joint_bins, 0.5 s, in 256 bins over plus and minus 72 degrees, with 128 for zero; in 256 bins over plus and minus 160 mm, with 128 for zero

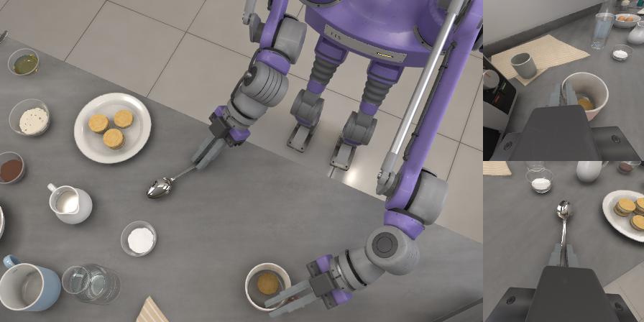R joints -5 16 124 -35 48 51, 563 -218 14, 62 -36 -70, -50 -87 0, 10. L joints 1 44 98 55 44 -68, 776 53 88, 66 -56 -50, -65 -76 0, 9. Torso joints 282. Camera 818 24 951, -30 -16 -94, -43 90 -2

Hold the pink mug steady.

127 124 110 127 136 120 0 128 128 128 128 128 128 0 128
